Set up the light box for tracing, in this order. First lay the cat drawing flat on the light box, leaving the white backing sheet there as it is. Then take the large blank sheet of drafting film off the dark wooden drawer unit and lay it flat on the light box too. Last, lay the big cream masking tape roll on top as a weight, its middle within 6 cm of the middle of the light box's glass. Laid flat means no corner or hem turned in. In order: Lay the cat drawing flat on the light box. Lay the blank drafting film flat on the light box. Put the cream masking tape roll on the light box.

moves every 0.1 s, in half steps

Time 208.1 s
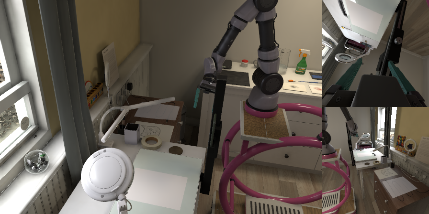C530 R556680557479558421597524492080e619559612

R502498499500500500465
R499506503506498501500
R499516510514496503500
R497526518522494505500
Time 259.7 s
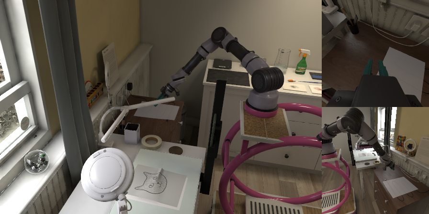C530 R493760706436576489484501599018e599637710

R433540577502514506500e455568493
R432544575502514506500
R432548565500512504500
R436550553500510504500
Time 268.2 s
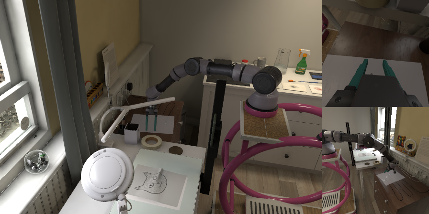C530 R490791670496582443400500507042e557672677

R502500499500500500503
hold
hold
hold
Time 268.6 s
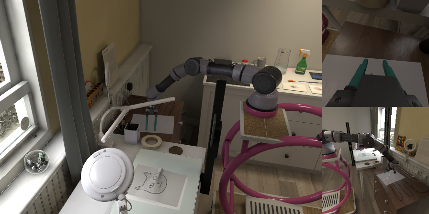C530 R489791670496582443400500507045e557673677

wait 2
R502500496500500500490
R502500496500500500490
R502500499500500500490
R502500499500500500494
R502500496500500500504
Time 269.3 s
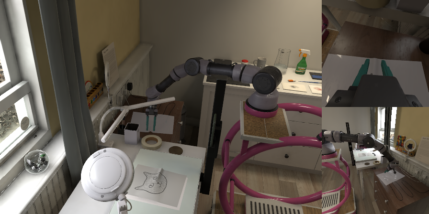C530 R489791670496582442400500507035e557673677

hold
hold
hold
R503500498502500499490
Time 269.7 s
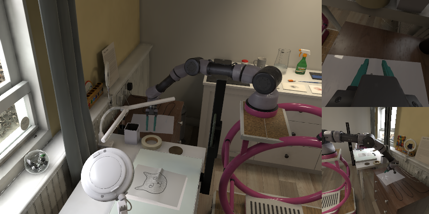C530 R489791670496582442400500507039e557673677

R503500498502500499490
R503500498500500500490
hold
R501500497500502500505
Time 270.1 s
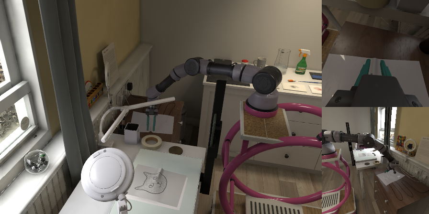C530 R490791670496582442400500507030e557673677

R501500497500500500504
R502500496500500500490
R502500496500500500490
hold
